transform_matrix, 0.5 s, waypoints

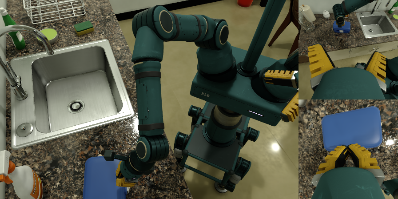R 677 -238 137, 29 -39 -87, -84 -54 -4, 0. L 405 67 409, 43 -72 -54, -88 -47 -6, 87. Camera 891 -36 915, -54 -27 -80, -45 89 0
right matrix: 0.456 -0.841 0.292 0.677 -0.745 -0.540 -0.391 -0.238 0.487 -0.039 -0.873 0.137; gripper: 0.000
left matrix: 0.212 -0.878 0.429 0.405 -0.500 -0.475 -0.725 0.067 0.840 -0.060 -0.539 0.409; gripper: 0.087

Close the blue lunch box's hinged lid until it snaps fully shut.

right matrix: 0.472 -0.854 0.219 0.651 -0.771 -0.520 -0.366 -0.207 0.427 0.004 -0.904 0.082
left matrix: 0.212 -0.878 0.430 0.405 -0.499 -0.475 -0.725 0.068 0.840 -0.061 -0.539 0.409
